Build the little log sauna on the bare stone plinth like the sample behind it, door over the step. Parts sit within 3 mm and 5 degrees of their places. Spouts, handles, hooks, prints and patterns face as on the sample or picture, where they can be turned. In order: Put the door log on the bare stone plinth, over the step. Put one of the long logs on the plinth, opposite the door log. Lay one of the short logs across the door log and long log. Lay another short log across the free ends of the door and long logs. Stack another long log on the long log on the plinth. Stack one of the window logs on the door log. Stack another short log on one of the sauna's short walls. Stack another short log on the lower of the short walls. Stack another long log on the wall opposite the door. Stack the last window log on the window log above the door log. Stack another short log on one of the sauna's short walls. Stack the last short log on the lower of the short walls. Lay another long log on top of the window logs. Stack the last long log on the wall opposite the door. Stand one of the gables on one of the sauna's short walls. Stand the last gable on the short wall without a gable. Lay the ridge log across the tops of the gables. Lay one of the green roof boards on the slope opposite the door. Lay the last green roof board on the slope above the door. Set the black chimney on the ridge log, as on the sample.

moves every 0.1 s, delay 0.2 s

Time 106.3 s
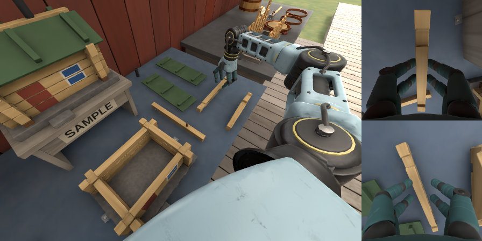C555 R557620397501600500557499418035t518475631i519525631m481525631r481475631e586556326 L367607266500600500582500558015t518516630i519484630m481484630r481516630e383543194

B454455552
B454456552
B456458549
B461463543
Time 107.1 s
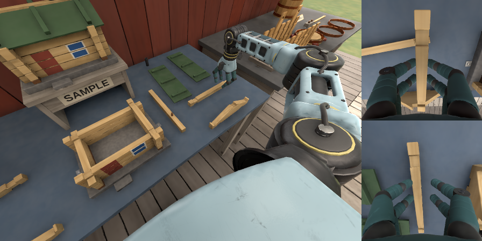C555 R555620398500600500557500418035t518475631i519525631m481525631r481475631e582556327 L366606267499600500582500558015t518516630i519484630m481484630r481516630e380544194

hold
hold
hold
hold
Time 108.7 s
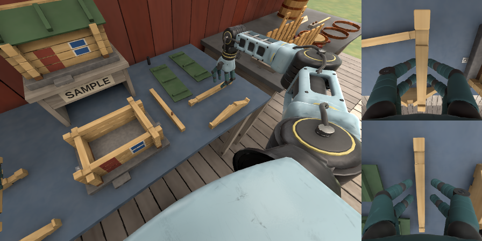C555 R554620398500600500558500419035t518475631i519525631m481525631r481475631e584556328 L371606270500600500582500558015t519516630i519484630m481485630r481516630e384543194

L567483544e505485548
L569483545500499500500e509483553
L567483544e513483555
L563484540e516486553
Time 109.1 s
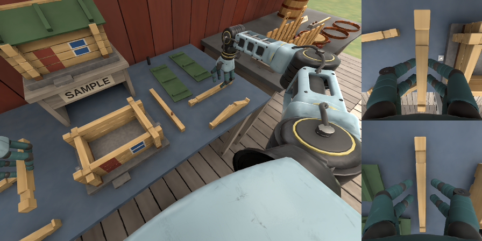C555 R553620398500600500558500419035t518475631i519525631m481525631r481475631e583556328 L391601284499600500582501558015t519516630i519484630m481485630r481516630e384540205

L555487535e517489547
L542495526
L528504517
L515510509
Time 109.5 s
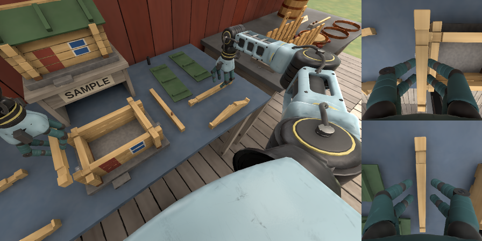C555 R553620398500600500558500419035t518475631i519525631m481525631r481475631e583556327 L410596297498600499581502558015t519516630i519484630m481485630r481516630e388535222

L506511503
L502508500
hold
hold
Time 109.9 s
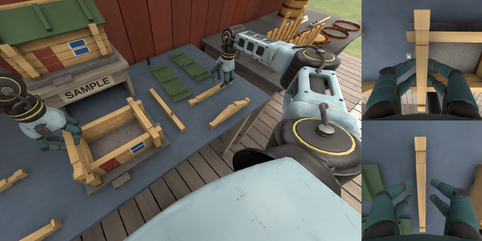C555 R553620398500600500558500419035t518475631i519525631m481525631r481475631e583556327 L415599300499600500581501558015t519516630i519484630m481485630r481516630e390535228

hold
Li501541469m501540470r501461473
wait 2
R499501499500499500500 L499503499
R499504499 L499506499
R499509499 L499511499500500499500
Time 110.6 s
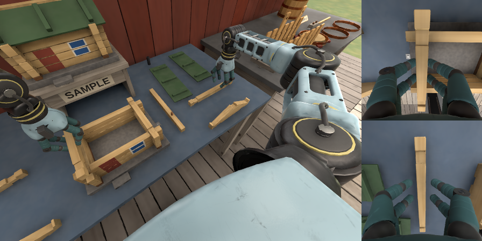C555 R553620398500600500558500419035t518475631i519525631m481525631r481475631e583556328 L416600300499600500581501558015t519516630i519485630m481485630r481516630e390535228

R499513499501499500500 L499513499
R500516498 L499512499
R500516498 L500510498
R500513498 L500508498
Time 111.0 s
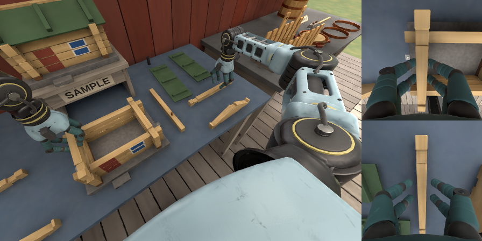C555 R553623398500600500559500419035t518475631i519525631m481525631r481475631e582557328 L415603301500600500581500558015t519516630i519485630m481485630r481516630e390537229

R500509499 L500507498
R500505499 L500506499
hold
hold
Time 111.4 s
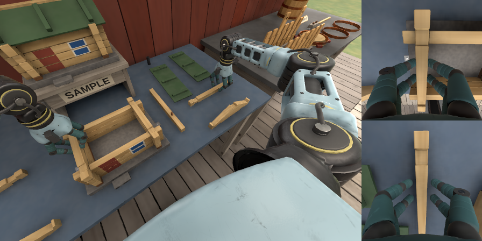C555 R553628398500600500559500419035t518475631i519525631m481525631r481475631e582558328 L415606300500600500581500558015t519516630i519485630m481485630r481516630e390538229

hold
Rt500505500i500494500m500494500r500506500 Lt500481492i501533479m501533480r501469482
R500500499t500504500i500496499m500496499r500504499 Lt500493498i500513495m500512495r500488496
Rt500512497i500481494m500481494r500519494 Lt500501500i500499500m500499500r500501500
Rt500504500i500496500m500495500r500505500 Lt500503500i500497500m500497500r500503500
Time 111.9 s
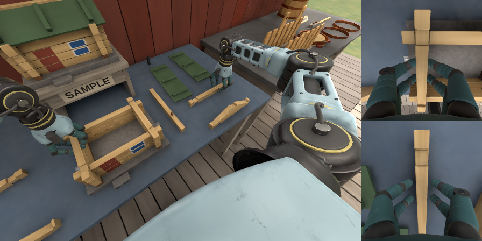C555 R553628398500600500559500419033t518476631i519525631m481525631r481476631e582559328 L415607301500600500581500558015t519516630i519485630m481485630r481516630e390538229

Rt500503501i500498501 Lt500505500i500495500m500495500r500505500
Rt500505499i500492498m500491498r500509498 Lt500507500i500492500m500492500r500507500
Rt500517493i500474488m500473487r500527487 Lr500507500
R500498498t500526485i500461474m500460473r500539473 L500498499t500504501r500504501
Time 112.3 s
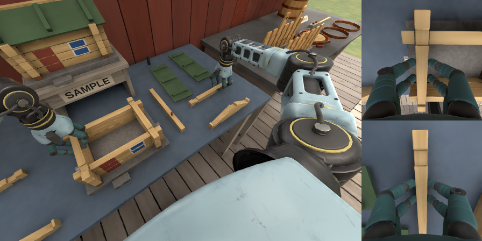C555 R553629398500600500559500419020t518482631i519518630m481518631r481482631e582559328 L415607301500600500581500558022t519519630i519481631m481481630r481519630e390538229

R499493498t500526485i500461473m500460472r500540472 L500494498
R499486497r500539473 L499489498
R496474495t500524487 L495479496500497500500
R492464490 L489472493500494500500m500500501
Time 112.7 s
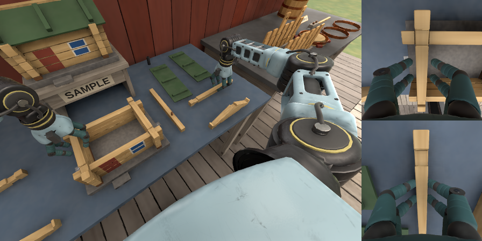C555 R553628398500600500559500420015t518485629i519516630m481516630r481485630e582559328 L415606301500600500581500558035t519525631i519475631m481475631r481525631e390538229

R481462479 L477475485500487500500
R471466468 L464486478500480500500
R460471456 L449499470500472500500e488500464
R453472447 L438508464500466500500
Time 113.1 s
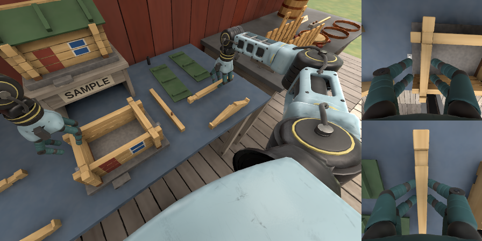C555 R550619395500600501559500420015t518485629i519516630m481516630r481485630e584556326 L412599299500600500578500563035t519526631i519474631m481474631r481525631e389536226

R449472442 L431513460500463500500
R448471439 L429515458500461500500
R447470438498500501500 L428516458500460501500
R447469438 L428516458499460501500
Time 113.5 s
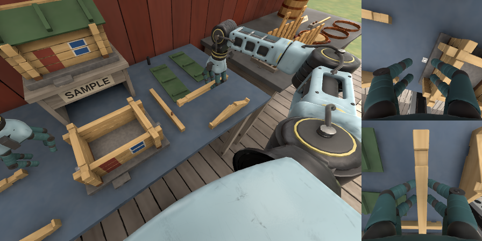C555 R537610381501600501559501419015t518485629i519516630m481516630r481485630e589554324 L395600289500600500552500585035t519526631i519474631m481474631r481525631e385537213

R447470438 L428516458499460501500
R447471438e478495515 L428516458499460501500e499508477
R446474439e471493519 L428516458499460501500
R445476439e464493521 L428515458500460501500
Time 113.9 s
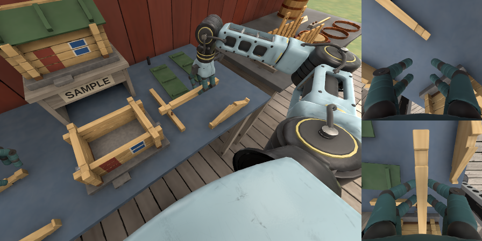C555 R520601362500600501559501419015t518485629i519516630m481516630r481485630e588553325 L372605276500600500511500599035t519526631i519474631m481474631r481525631e383541201

R443480439 L428515458500460501500
R442483439 L429515459500460501500
R440488439499501501500 L435514462500463501500
R440491439 L443513467500468502500
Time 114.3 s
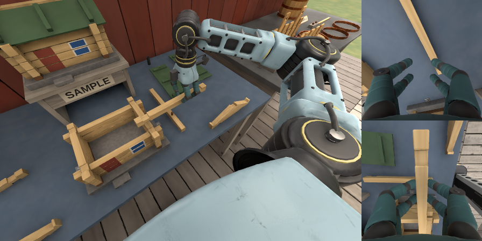C555 R503593343500600501559500419015t518485629i519516630m481516630r481485630e578551331 L349610263501600500467500594035t519526631i519474631m481474631r481525631e383544196

R439496440 L457514475499476502500
R439499442 L471516483499484502500
R443502447 L485516491
R449505453 L494514497500496501500
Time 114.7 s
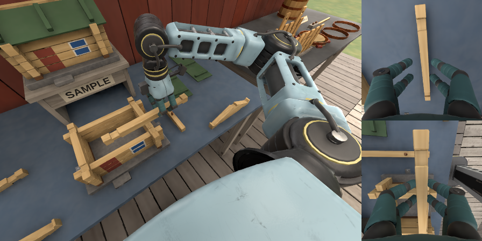C555 R484590324500600501559500419015t518485629i519516630m481516630r481485630e558550337 L330615252501600500435500576035t519526631i519474631m481474631r481525631e383547198

R462510464 L499509499
R474514475
R486516486
R494514493
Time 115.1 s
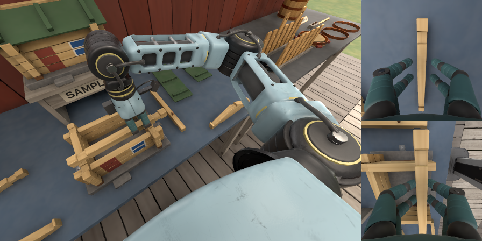C555 R468591309500600500559500419015t518485629i519516630m481516630r481485630e537550337 L326620250500600500429500571035t519526631i519474631m481474631r481525631e383549201

R499510498499500501500
R501505499t500523488m500461472
hold
hold
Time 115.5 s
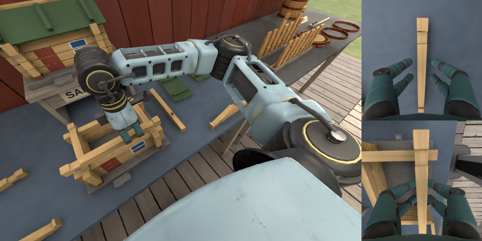C555 R464596306500600500559500419015t518485629i519516630m481516630r481485630e533552336 L326621250500600500429500570035t519526631i519474631m481474631r481525631e383549201

hold
hold
hold
R502499500 L502498500
R503499501 L503498501
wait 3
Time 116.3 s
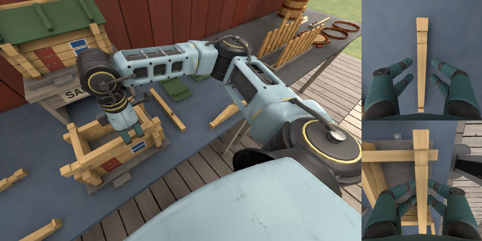C555 R464596306500600499559500419015t518484629i519516630m481516630r481485630e534552336 L326620250500600500429500571035t519526631i519474631m481474631r481525631e383549201

hold
R502503500 L502501500
R502507500 L503503500
R503511500 L503508501
R503513500 L503512501
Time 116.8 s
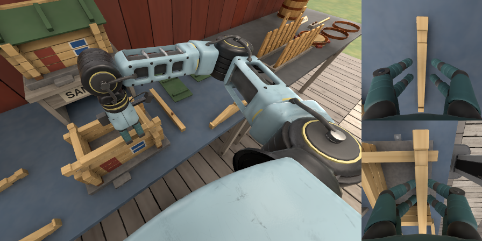C555 R464597306500600499559500419015t518484629i519516630m481516630r481485630e534552336 L326621250500600500429500570035t519526631i519474631m481474631r481525631e383549201

R503512500 L503515500
R502510500 L502516500
R501508500 L502513500501501500500
R501507500 L502509500
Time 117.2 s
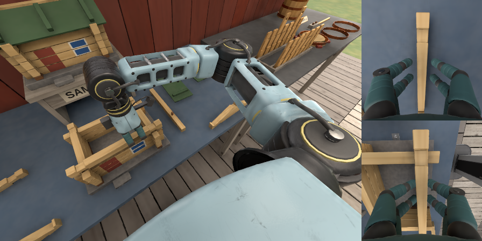C555 R464601306500600499559500419015t518484629i519516630m481516630r481485630e535554336 L327625251500600499429500571035t519526631i519474631m481474631r481525631e383550202

R501506500 L502504500
L501501500500500500500
Rt501523489i500462472m500461471
hold
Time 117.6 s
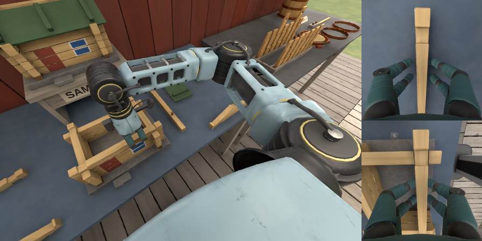C555 R464603306500600499559500419015t518484629i519516630m481516630r481485630e535555336 L327628251500600500430500571035t519526631i519474631m481474631r481525631e383552202

L502499499
R502500499
hold
hold
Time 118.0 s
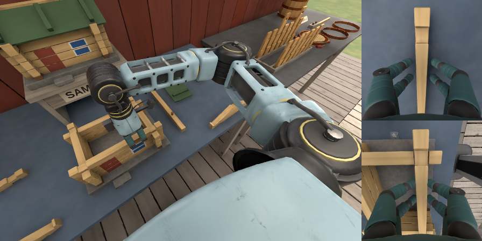C555 R464603306500600499558500419015t519484629i519515629m481515630r481484630e535556336 L327628251500600500430500571035t519526631i519474631m481474631r481525631e383552203

Rt500512495i500478489m500478488r500522489 Lt500489500i500511501m500511500r500489500
R501499500t500501500i500501500m500501500r500501500 L501500500t500495499i500506499m500507498r500493498
Rt500498500i500502500m500502500r500498500 Lt500486495i500521493m500522492r500478492
Rt500496500i500504500m500504500r500496500 Lt500495500i500505500m500505500r500495500
Rt500494500i500505500m500506500r500493500 Lt500500501i500501500m500501500r500499500
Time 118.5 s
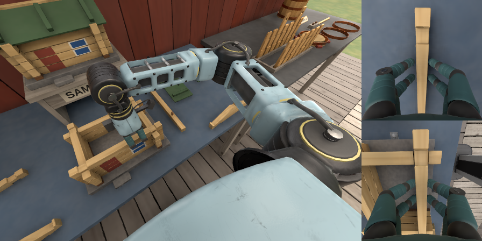C555 R464603306500600499558500419017t519483630i519516630m481516630r481484630e535556336 L327628251500600500430500571023t519519631i519480631m481480631r481519631e383552203

Rt500493501i500507501m500507501r500492501 Lt500489496i500518493m500518493r500482493
Rt500495501r500494501 Lt500478488i500534480m500535479r500466480
R501499500r500497501 L502499499t500472484i500541472m500541472r500459472
R502495500 L502494499t500474485
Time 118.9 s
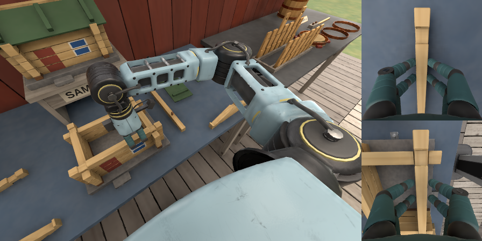C555 R464603306500600499559500419028t519478630i519522630m481522630r481478630e535555336 L327628251500600500430500571018t519517631i519483631m481483631r481517631e383552203

R503489500 L502487499t500475486r500461473
R507478502 L504471501m500540472
R513470505 L507455504
R527474513e526486504 L517440512e501476491
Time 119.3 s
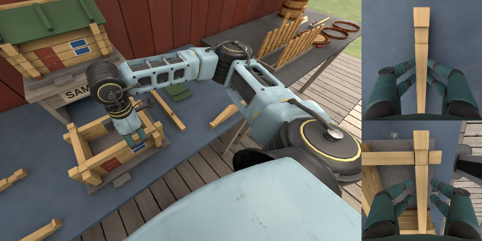C555 R465602306500600499559500419034t519475631i519525631m481525631r481474631e535555336 L327627251500600500430500571015t519515629i519484630m481484630r481515630e383552202

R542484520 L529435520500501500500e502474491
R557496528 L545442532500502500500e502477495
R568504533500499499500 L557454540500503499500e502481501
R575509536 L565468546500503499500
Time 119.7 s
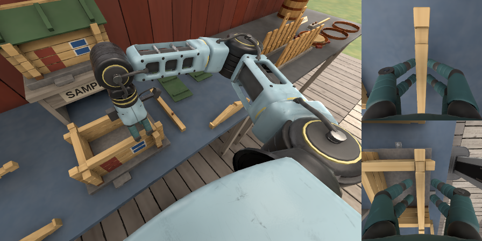C555 R471594309499600499559500419034t519475631i519525631m481525631r481474631e542551338 L331612254500600500430500571015t519515629i519484630m481484630r481515630e384545199

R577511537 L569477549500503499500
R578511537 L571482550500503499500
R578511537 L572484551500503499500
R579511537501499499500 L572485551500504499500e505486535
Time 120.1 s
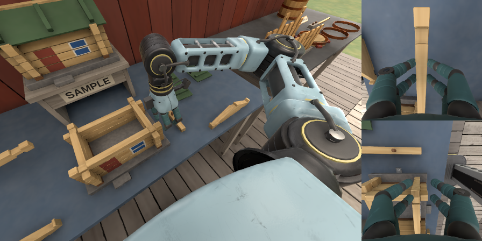C555 R492596321499600499559500419034t519475631i519525631m481525631r481474631e567552335 L348599267500600500432500573015t519515629i519484630m481484630r481515630e384540199

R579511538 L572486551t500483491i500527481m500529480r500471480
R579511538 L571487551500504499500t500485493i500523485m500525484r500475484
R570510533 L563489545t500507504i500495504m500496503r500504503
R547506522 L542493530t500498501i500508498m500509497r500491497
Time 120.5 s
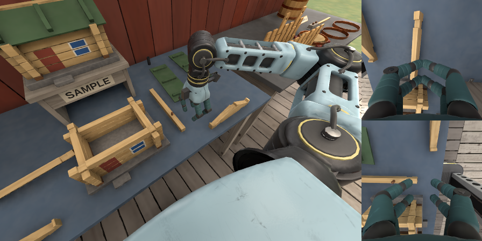C555 R516600333499600499560500420034t519475631i519525631m481525631r481474631e592551321 L370594284499600500435500576000t519506625i519497625m481495626r481505626e385536208

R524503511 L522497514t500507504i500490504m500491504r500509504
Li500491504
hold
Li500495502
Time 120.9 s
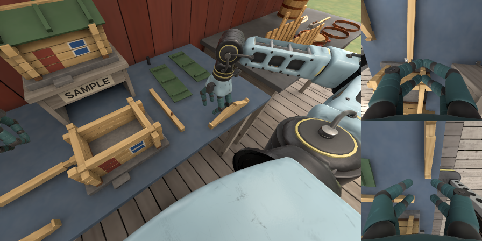C555 R533603341499600500560500420034t519475631i519525631m481525631r481474631e603549309 L386591295500600499436500577000t519509629i519495628m481493628r481506628e387533219

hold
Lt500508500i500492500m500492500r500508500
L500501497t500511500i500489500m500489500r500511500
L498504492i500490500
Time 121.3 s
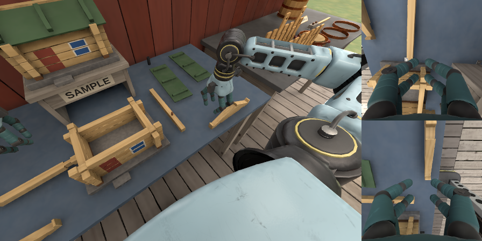C555 R534603342500600500560500420034t519475631i519525631m481525631r481474631e604549309 L386592296500600500436500577011t519514631i519487631m481486631r481514631e387533219

L494510483501501499500
L490517472502503498500
L486526459503504497500
L483532450504505497500
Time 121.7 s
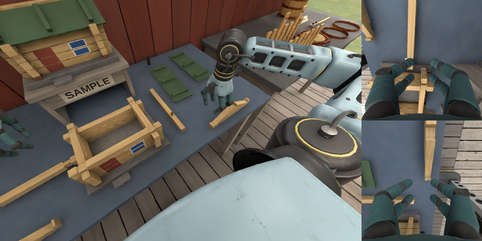C555 R534603342500600500560500420034t519475631i519525631m481525631r481474631e604549309 L386593294500600500437500577032t519524631i519477631m481476631r481524631e387534217

L483534448504505497500
L485533452503504497500
L489530463502503497500
L493528475501502498500
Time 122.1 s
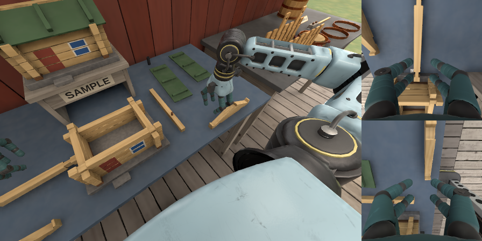C555 R534603342500600500560500420034t519475631i519525631m481525631r481474631e604549309 L381602280503600504440499580033t519525631i519476631m481475631r481525631e384540202

L497522486
L499517494
hold
hold
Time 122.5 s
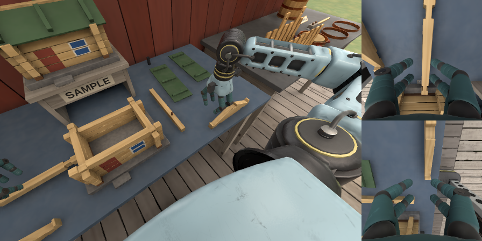C555 R534603342500600500560500420034t519475631i519525631m481525631r481474631e604549309 L378611271506600506443499582033t519525631i519476631m481475631r481525631e384544192

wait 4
L500500499
L499501499
hold
hold
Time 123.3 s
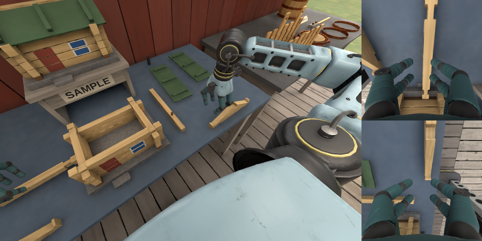C555 R534603342500600500560500420034t519475631i519525631m481525631r481474631e604549309 L378614270506600506443499582033t519525631i519476631m481475631r481525631e383545192

hold
hold
L501504499
L501508499499501500500
L501514499
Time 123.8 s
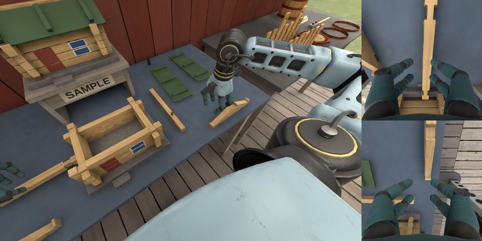C555 R534603342500600500560500420034t519475631i519525631m481525631r481474631e604549309 L378614270506600506443499582033t519525631i519476631m481475631r481525631e383545192

L501517499
L501518500
L501516500
L501513500
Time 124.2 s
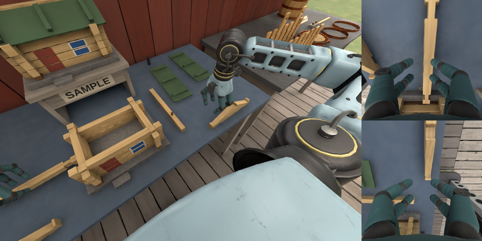C555 R534603342500600500560500420034t519475631i519525631m481525631r481474631e604549309 L378619270507600504444500583033t519525631i519476631m481475631r481525631e383546193

L501509499
L500506501
L499502503e500496505
L497502505
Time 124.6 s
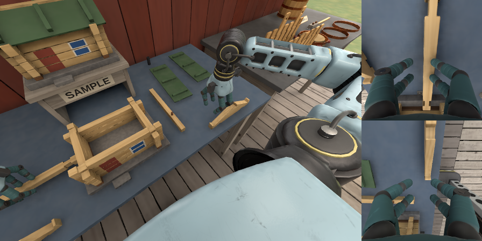C555 R534603342500600500560500420034t519475631i519525631m481525631r481474631e604549309 L378623271506600505444500583033t519525631i519476631m481475631r481524631e383547195

L496502506t500501501r500501501
L495502506
L496502506
L496503506500500499500
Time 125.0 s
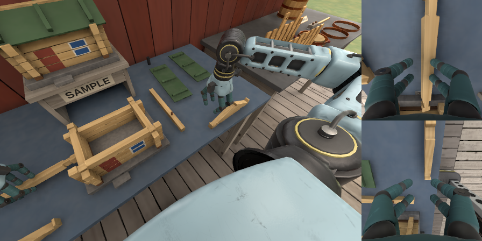C555 R534602342500600500560500420034t519475631i519525631m481525631r481474631e603549310 L377623273506600505443499582033t519524631i519476631m481475631r481524631e383546196

L496503506
L496503506
L496503506
L496502507
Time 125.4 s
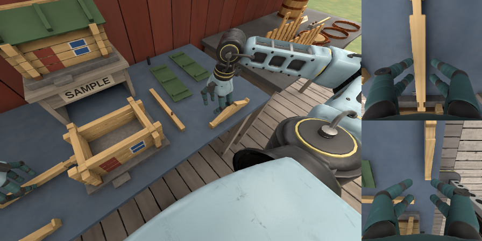C555 R534602342500600500560500420034t519475631i519525631m481525631r481474631e604549309 L376624275507600505443500582034t519525631i519475631m481475631r481525631e383546199

L495501507
L494497508
L494493508
L494487506
